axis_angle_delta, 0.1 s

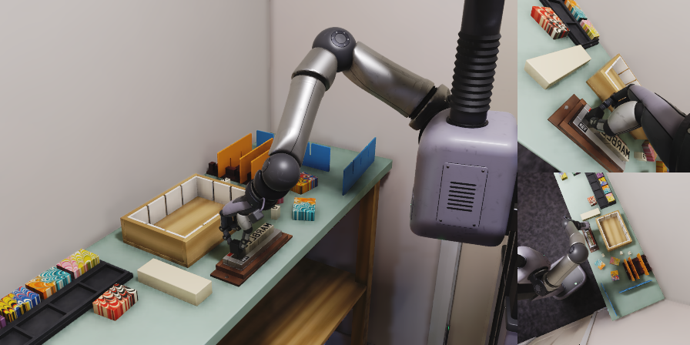R 459 57 68, 0 0 -100, 97 -26 0, 8, tips 13 26 104, 13 55 105, 5 37 53, -9 37 47. Base. Camera 86 1042 734, 28 -85 -44, -95 -31 -1

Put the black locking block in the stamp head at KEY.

position: 0.1 0.0 -0.4; rotation: 0.56 -0.72 -0.41 0.1; gripper: 0.0; thumb: 0.1 1.1 -0.3; index: 0.1 -1.2 -0.3; middle: 0.0 0.0 0.0; ring: 0.0 0.0 0.0
base: 0.0 0.0 0.0
